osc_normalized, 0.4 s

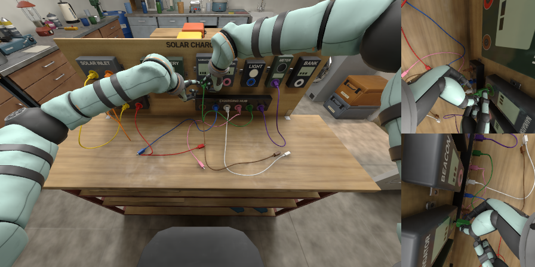R 637 -15 221, 60 63 -49, -19 -48 -85, 1, tips 13 31 104, 13 51 105, 5 38 52. L 606 15 227, 70 -71 -12, 0 -17 99, 12, tips 13 -22 104, 13 -57 105, 6 -36 62. Base. Head 0 42. Camera 142 0 505, 65 0 -76, 0 -100 0

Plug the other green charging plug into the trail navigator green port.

[0.011, 0.001, 0.004, 0.000, 0.000, 0.000, 1.00, 0.013, 0.037, -0.017, 0.009, -0.044, -0.022, 0.000, 0.000, 0.007, -0.002, 0.002, -0.024, 0.000, 0.000, 0.000, 0.69, 0.000, 0.000, 0.000, 0.000, 0.000, 0.000, 0.000, 0.000, 0.000, 0.000, 0.000, 0.000, 0.000, 0.000]
